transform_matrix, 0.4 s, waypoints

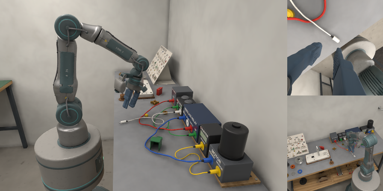R 311 88 99, -32 -12 -94, -64 -70 31, 34. Base. Camera 425 -893 586, -2 92 -40, 100 2 0
matrix: 0.694 -0.643 -0.324 0.311 -0.705 -0.699 -0.121 0.088 -0.149 0.312 -0.938 0.099; gripper: 0.034
base: 0.000 0.000 0.000

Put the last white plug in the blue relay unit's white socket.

matrix: 0.958 -0.125 -0.257 0.306 -0.196 -0.943 -0.269 0.078 -0.209 0.308 -0.928 0.084
